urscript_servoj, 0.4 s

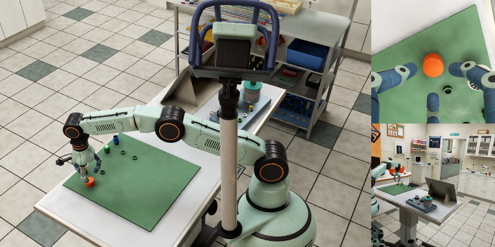R joints -54 59 39 -7 78 81, 394 558 74, 0 -1 -100, 90 -43 1, 48, tips 0 -32 146, 28 16 147, -27 16 146. Torso joints 282. Base. Camera -721 733 1225, 67 -37 -64, -49 -87 0
servoj([-0.9498, 1.0353, 0.6805, -0.1166, 1.3551, 1.4176])
rq_move(169)
set_thumb([0.000, -0.032, 0.146])
set_index([0.028, 0.016, 0.147])
set_middle([-0.027, 0.016, 0.146])
set_torso([0.282])
set_base([0.000, 0.000, 0.0000])

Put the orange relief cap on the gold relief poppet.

servoj([-0.9441, 1.0610, 0.7211, -0.1182, 1.2883, 1.4199])
set_index([0.027, 0.016, 0.147])
set_base([0.000, 0.000, 0.0001])
